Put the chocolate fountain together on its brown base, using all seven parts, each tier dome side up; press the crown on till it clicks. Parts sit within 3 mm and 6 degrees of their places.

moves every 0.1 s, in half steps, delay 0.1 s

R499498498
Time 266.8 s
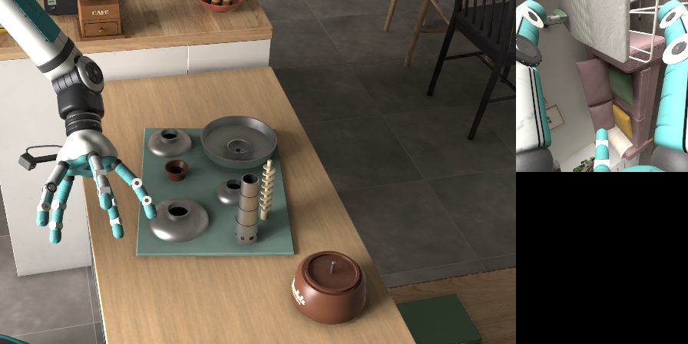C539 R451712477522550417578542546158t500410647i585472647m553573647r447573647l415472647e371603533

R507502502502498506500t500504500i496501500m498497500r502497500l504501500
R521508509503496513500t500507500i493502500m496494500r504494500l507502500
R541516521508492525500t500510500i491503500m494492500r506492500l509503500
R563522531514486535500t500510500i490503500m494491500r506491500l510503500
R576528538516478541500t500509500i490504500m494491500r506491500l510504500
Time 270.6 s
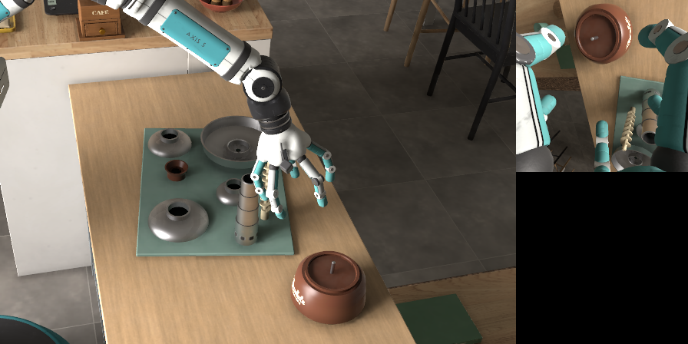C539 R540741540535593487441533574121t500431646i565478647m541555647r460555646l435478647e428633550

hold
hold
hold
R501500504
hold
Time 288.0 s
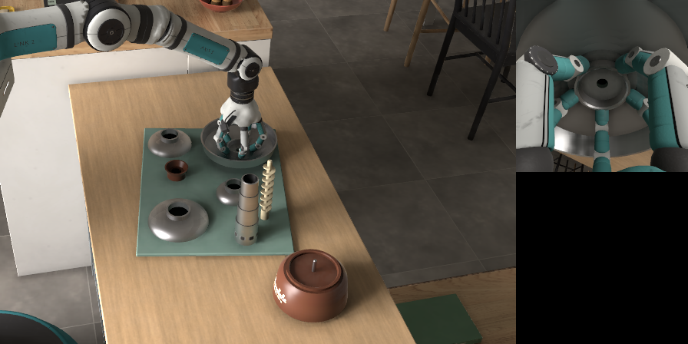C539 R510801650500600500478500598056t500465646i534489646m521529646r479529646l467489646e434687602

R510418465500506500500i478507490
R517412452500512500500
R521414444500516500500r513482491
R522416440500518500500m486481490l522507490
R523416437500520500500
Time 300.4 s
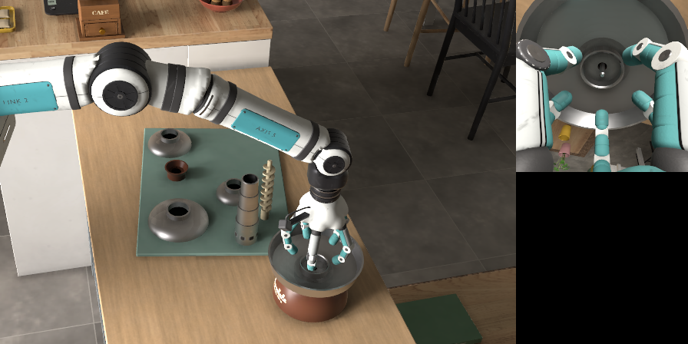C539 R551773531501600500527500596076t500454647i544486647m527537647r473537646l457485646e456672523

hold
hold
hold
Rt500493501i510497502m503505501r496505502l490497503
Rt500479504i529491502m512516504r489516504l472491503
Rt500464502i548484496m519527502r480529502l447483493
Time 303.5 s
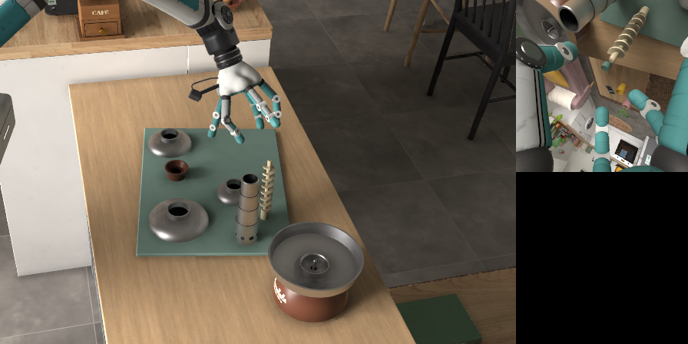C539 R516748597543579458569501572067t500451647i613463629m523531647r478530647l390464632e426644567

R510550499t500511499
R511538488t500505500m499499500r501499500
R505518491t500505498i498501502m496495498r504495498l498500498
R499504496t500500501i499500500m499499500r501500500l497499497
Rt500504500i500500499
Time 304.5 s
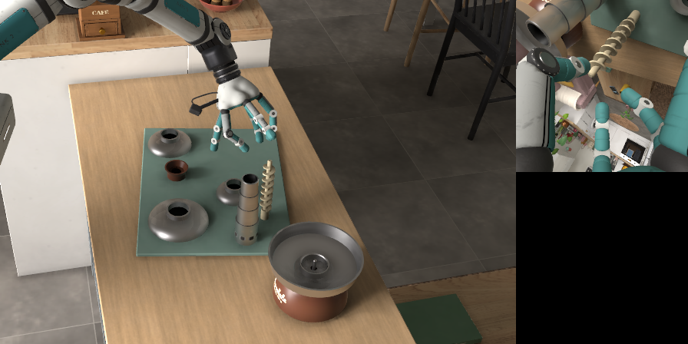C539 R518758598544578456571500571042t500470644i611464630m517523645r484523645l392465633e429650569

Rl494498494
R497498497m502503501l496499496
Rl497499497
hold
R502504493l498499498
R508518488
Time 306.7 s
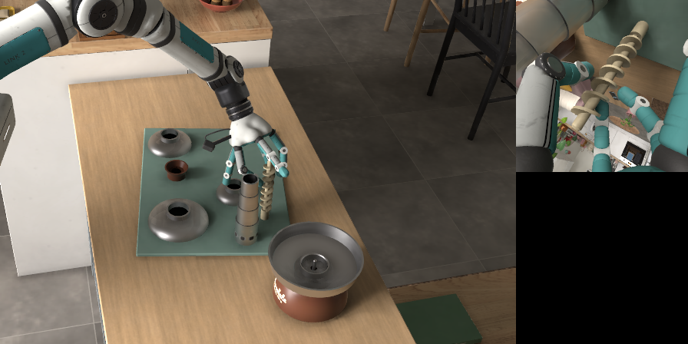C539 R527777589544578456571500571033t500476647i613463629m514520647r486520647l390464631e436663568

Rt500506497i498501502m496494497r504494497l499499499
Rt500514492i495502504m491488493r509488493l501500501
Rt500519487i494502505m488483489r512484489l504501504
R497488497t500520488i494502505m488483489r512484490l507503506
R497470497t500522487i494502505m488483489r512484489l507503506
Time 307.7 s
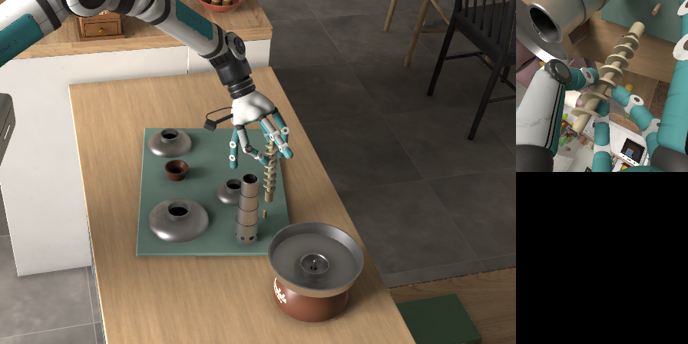C539 R528755586546578458567500574022t500481645i599468640m511516646r489515646l400468640e432647562

R524416435500480503500t500520488i493502504
R530428423501478502500i494502503m489483489
R533440412501478502500i495502503
R535452408500478503500
R537462404500478503500
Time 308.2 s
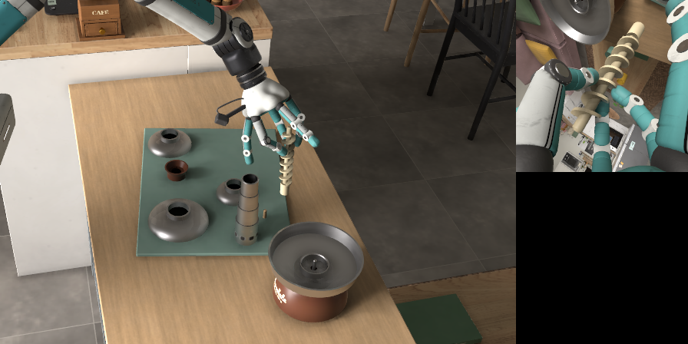C539 R536738566552580469551501586022t500481645i590471645m511516646r489515646l400468640e429630546

R540470401501478502500
R540478398501480502500
R539492400501480502500
R537510404501480502500
R530534417501482502500
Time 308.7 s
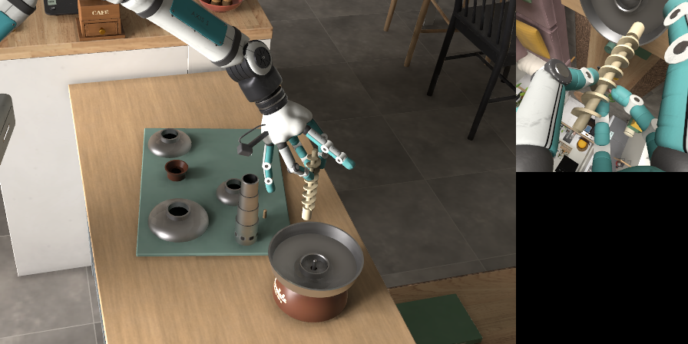C539 R547735540555581480533501594022t500481645i590471645m511516646r489515646l400468640e430626531

R522556440500488500500
R513562466500494500500
R504554486500496500500
R499534496
Rm490482488
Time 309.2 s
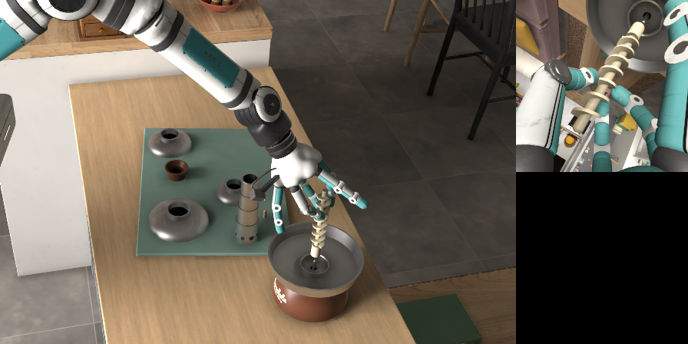C539 R551749531556581484526501596022t500481645i590471645m511516646r489515646l400468640e437633527

hold
R497496497
hold
R499502498502500499500
R502508499504500499500
R502514499m489482488r510484490
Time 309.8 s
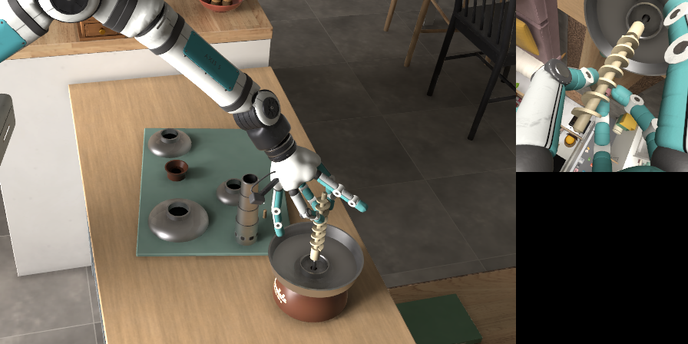C539 R551750531556581485526500596022t500481645i590471645m512515646r489515646l400468640e438634527

R500516497
R499518498
R499520498
R497522500
R496524498
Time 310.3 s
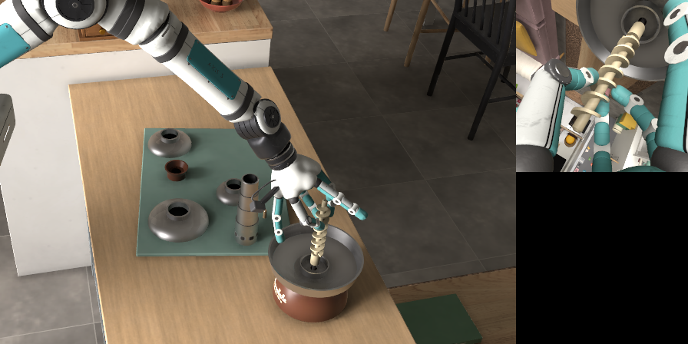C539 R551755531556581486527499596022t500481645i590471645m512515646r489515646l400468640e440637527

R497518497t500519489
hold
R497500497
hold
hold
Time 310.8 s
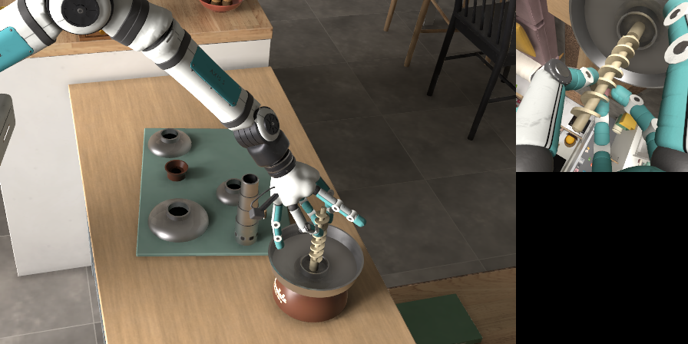C539 R551758531556581486526499596024t500479646i590471645m512516646r489515646l400468640e441638528

Rt500510495m495491495r505492496
Rt500501500m500499500r501500500
Rt500499500m500501500r500501500
Rm501501500r500501500
Rt500499499r500500499
Rm501501499r499500499
Rt500495500i502499499m504504500r497504500l499500499
Rt500490500i512496493m507509500r493509500l494498495
Rt500487501i513496492m508510501r492511501l495498496
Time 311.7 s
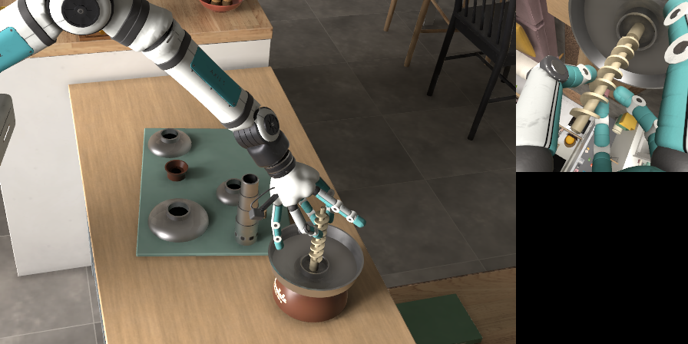C539 R551759531556581486527499596035t500474646i592470644m515520646r486519646l401468640e441638528

Rt500487501i513496492m508511501r492511501l488496490
Rt500489500i512496491m507510500r493510500l489496491
Rt500493500i510496492m505507500r495507500l492497493
Ri508497493l496498496
Rl496498496
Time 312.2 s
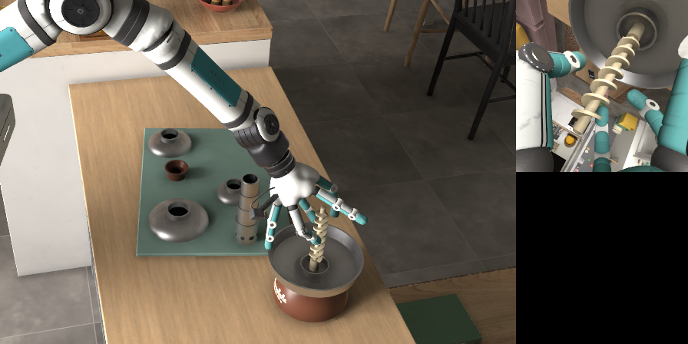C539 R551759531556581486527499596066t500459646i610464632m524533647r476532647l391465633e441638528

R494490500
R486474502l497499497
R474452503i501500499
R465434505
R459430511
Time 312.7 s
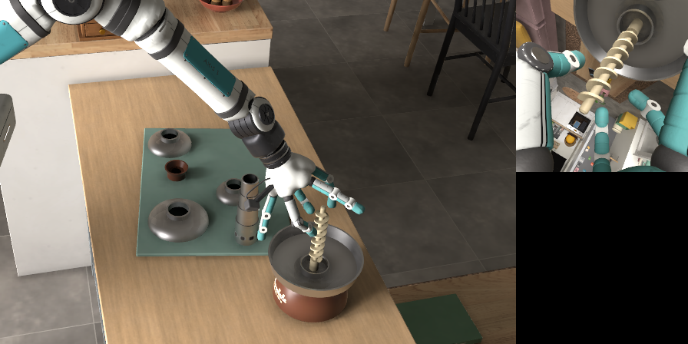C539 R547750532557581486527499596067t500458646i612464629m524533647r476533647l388463629e436631527

R456442516
R446464529500496500500
R432486544500490500500
R421502558499486498500
R419514562499484498500
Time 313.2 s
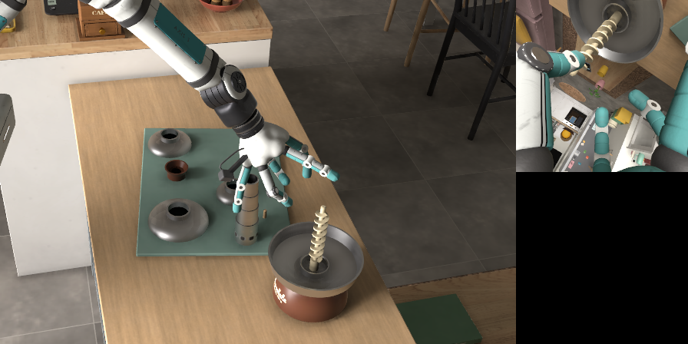C539 R531742543558581489520499598067t500458646i613464629m524533647r476533647l387463629e424620530

R419522565499482498500
R421524564499482498500
R421524564502484499500
R421524564502484499500
R429528559499486498500
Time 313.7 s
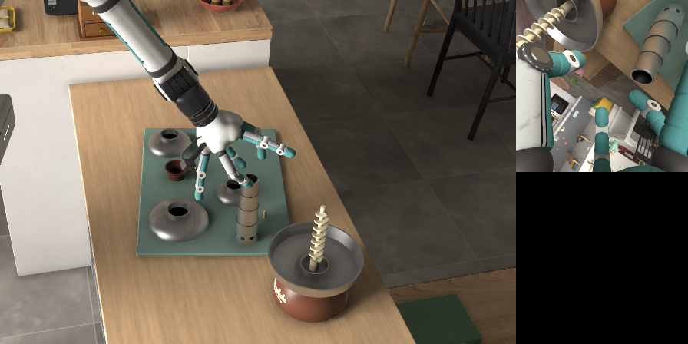C539 R510748562561580498504500600067t500458646i613464629m525533647r476533647l387463629e416617537

R446534551500490500500
R471536534500494500500
R494534515
R505524503
R504510499
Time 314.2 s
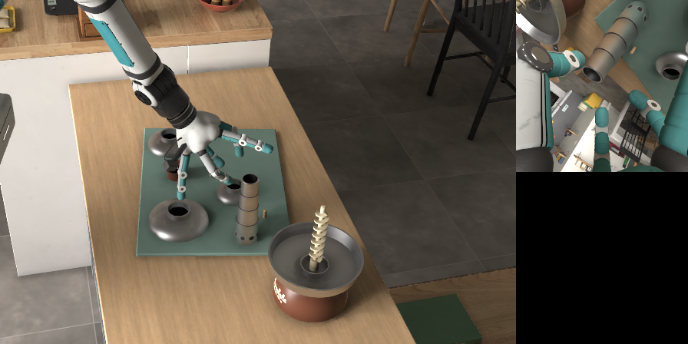C539 R504757570561579500500501600067t500458646i613464629m525533647r476533647l387463629e419621544

R500500497
hold
hold
R507512499
R517526499
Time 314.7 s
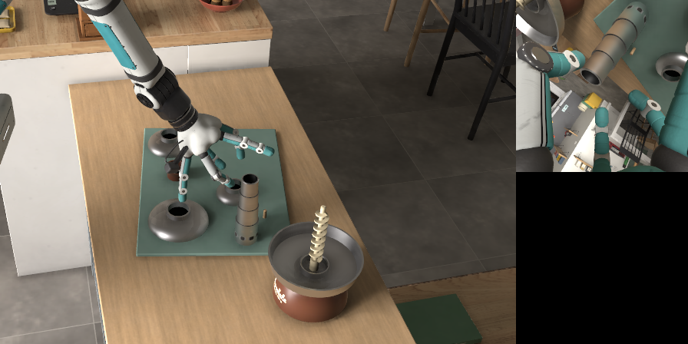C539 R505759570561579500500500600067t500458646i613464629m525533647r476533647l387463629e420622544

R523540499
R527548498
R528552500502498499500
R528550500
R523542499
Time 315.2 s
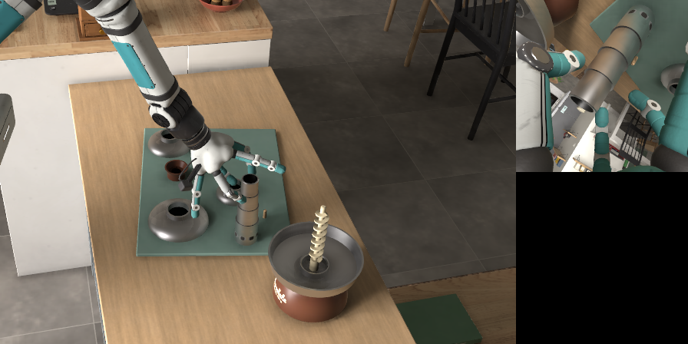C539 R513772571561579501499500600067t500458646i613464629m525533647r476533647l387463629e431633547

R517532499
R509516498
R500504497
hold
hold
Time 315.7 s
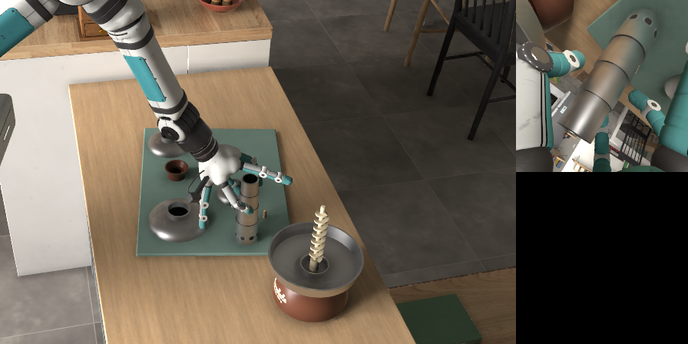C539 R515777571561579501499500600067t500458646i613464629m525533647r476533647l387463629e434637548

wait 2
Rt500503500m498497500r502497500
Rt500507500m496495500r504495500
Rt500510500m494492500r506492500
Rt500511500m493491500r507491500
Rt500511500m493490500r507491500
Rt500503499i500500501m498497499r502497499l500500501
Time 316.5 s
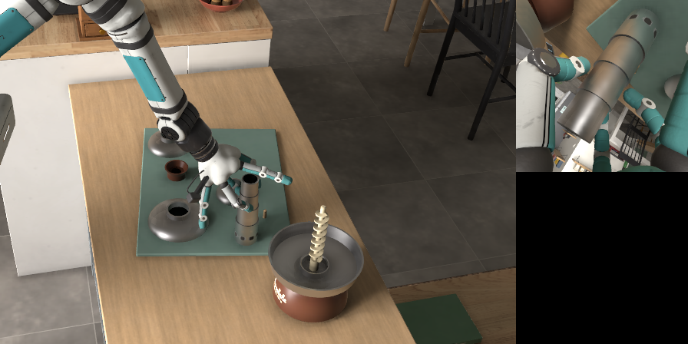C539 R515777571561579501499500600046t500469647i613464629m518525647r482525647l387463629e434637548

Rt500511495i497501503m494492496r506492496l503501503
Rt500519490i495502505m490485491r510487492l506502505
R499488498t500523487i494502505m488482489r512484490l508503507
R500468497t500523488i494502505m488482490r511483490l507502505
R504442492500502500500i494502505l504502503
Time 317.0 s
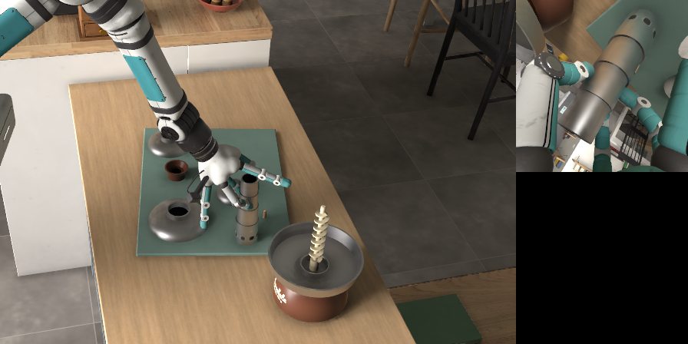C539 R515775571561579501499500600039t500473645i608465633m516523646r486522645l396466637e433635547

R510418481501504502500i494502505l502501501
R519408473500506503500i494502504
R526412468500508503500i494502504l498499499
R529420466500508503500i494502504r509483491
R530424464500508503500i493502504
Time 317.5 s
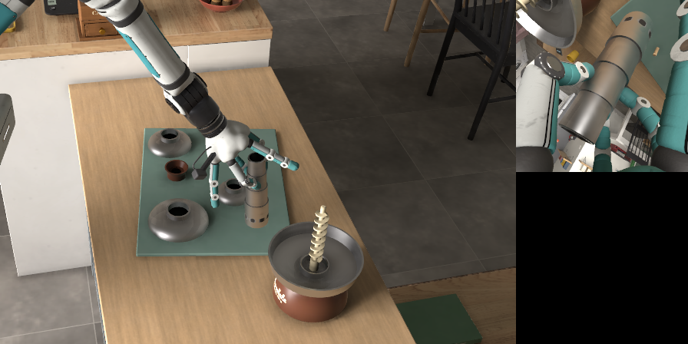C539 R520754565560580498504500600038t500473645i599468640m516523646r485522645l403468642e424623539

R532426460501510504500
R535422458501510504500
R541418453500510503500i496501502r509483491
R546414449500512503500
R546412446500512503500
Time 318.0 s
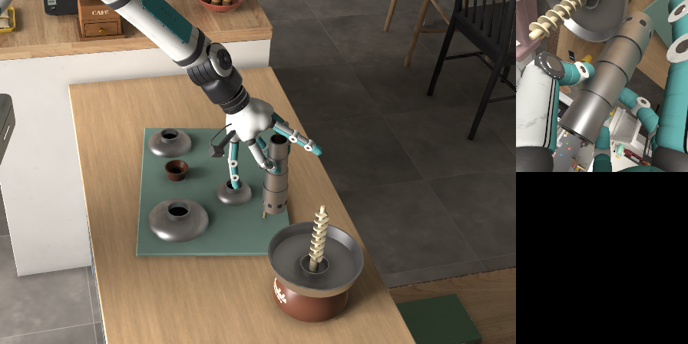C539 R531734553557582493513499599038t500473645i592470644m516523646r485522645l400467640e420617532

R546412446501512504500i497501501m490482490
R546414446501512504500
R547418445500510503500
R547424445500510503500
R543444448
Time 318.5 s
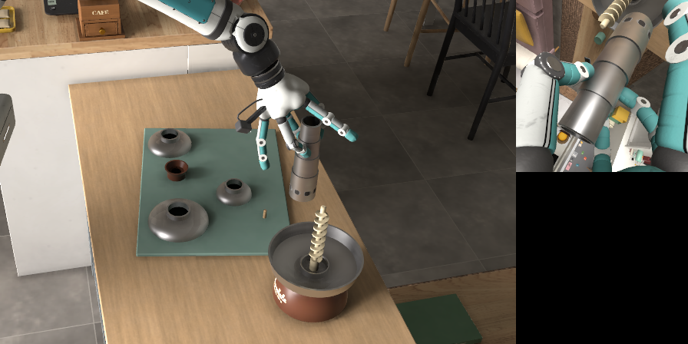C539 R544712539553584488523500597038t500473645i589471645m516522646r485522645l400467640e420617526

R535474460500504500500
R521506472
R510526487
R502526493
Rr508482491
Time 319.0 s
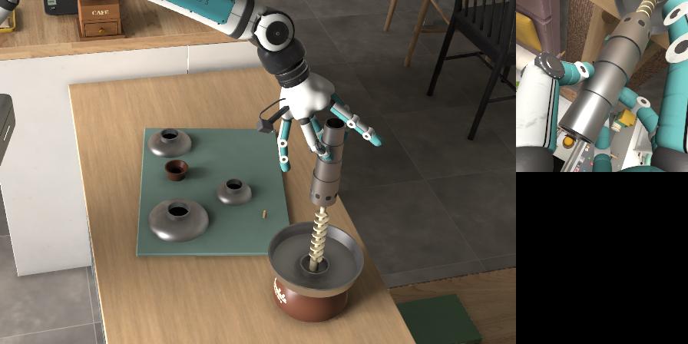C539 R551711531551585486526500597038t500473645i589471645m516522646r485522645l400467640e425620524

hold
R496496498
hold
hold
R497498497
hold
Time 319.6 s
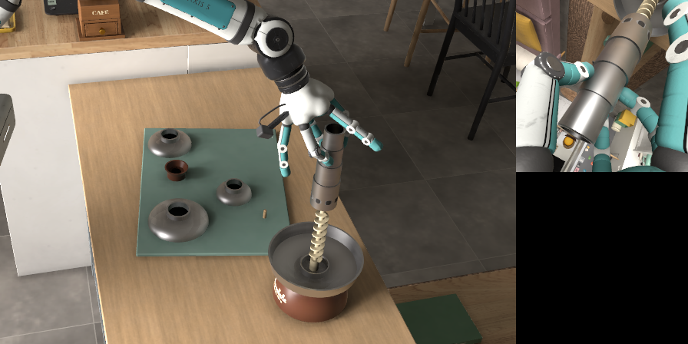C539 R551712531552584486526500596038t500473646i589471645m516522646r484521645l400467640e425620524

R496498498
hold
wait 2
R500510497
R502528499
R502548499
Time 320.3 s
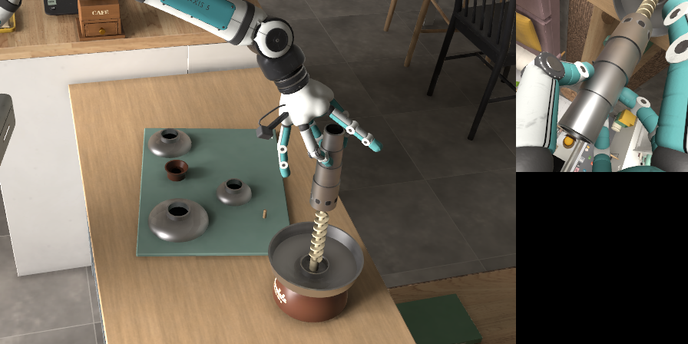C539 R551714531552584486526500597038t500473646i589471645m516522646r484521645l400467640e426621525

R499560498
R497566497
R497566497
R497566497
R496566498m491482490
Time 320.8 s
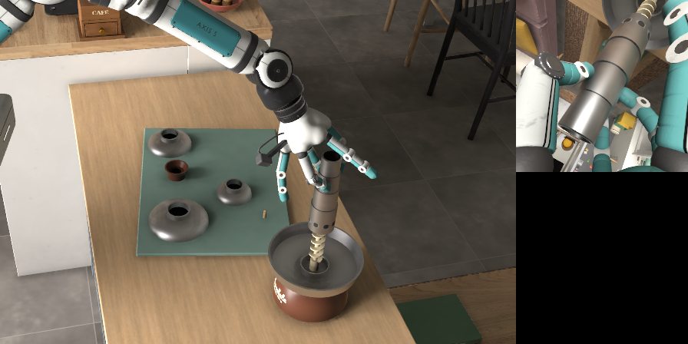C539 R551731531552585486526500596038t500473646i589471645m516522646r484521645l400467640e432627526

R496566498
R496564498
R499556498
R499548498
R497536497
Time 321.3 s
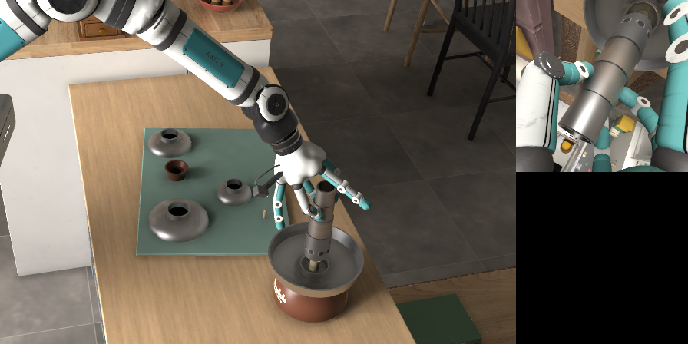C539 R551749531552585486526500596038t500473646i589471645m516522646r484521645l400467640e439635527

R496526498
R496518498
R499516498
R497518497
R497516497
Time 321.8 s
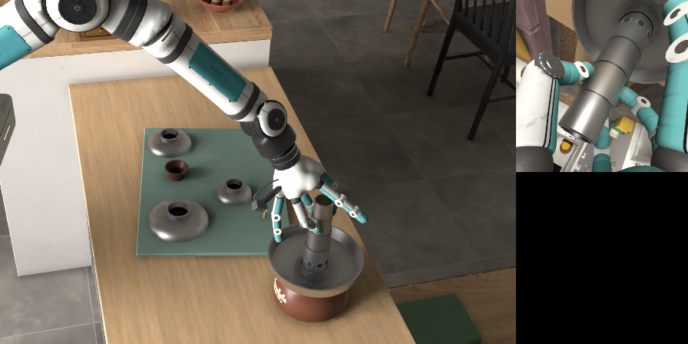C539 R551756531552584486526500597038t500473646i589471645m516522646r484521645l400467640e441638527

hold
hold
R496498498
hold
R499500498t500519490r508484492l501500500
Rt500512495m497491497r502492498l503501501
